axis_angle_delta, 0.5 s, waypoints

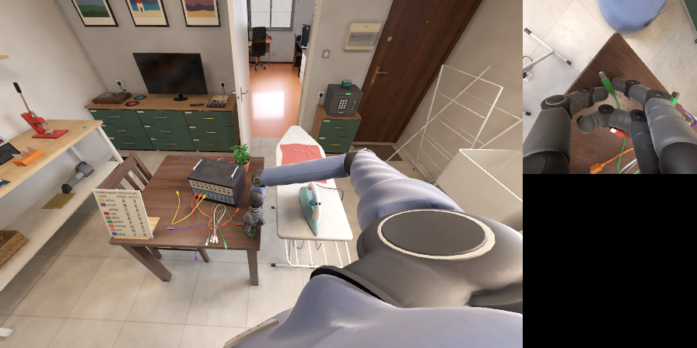R 601 -286 768, -12 24 -96, -6 97 24, 0, tips 0 -14 167, 15 11 176, -15 -25 119. Base. Camera 126 -53 1731, 61 -39 -69, -54 -84 0

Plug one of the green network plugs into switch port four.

position: -4.7 -1.7 11.7; rotation: 0.00 0.01 1.00 32.9; thumb: 0.0 0.8 -0.4; index: 0.0 -1.3 -0.5; middle: 0.0 0.0 0.0
base: 0.0 0.0 0.0
